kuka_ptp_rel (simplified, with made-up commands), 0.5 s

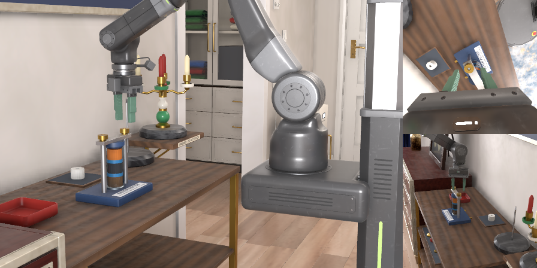R joints -5 38 84 0 58 118, 589 -20 220, 0 0 -100, -92 39 0, 50. Torso joints 438. Base. Camera -297 1435 476, 40 -90 -18, -91 -41 0

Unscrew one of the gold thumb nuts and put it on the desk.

PTP_REL {A1 0.02, A2 2.79, A3 1.28, A4 -0.01, A5 -4.09, A6 -0.24}
GRIP(40.3)
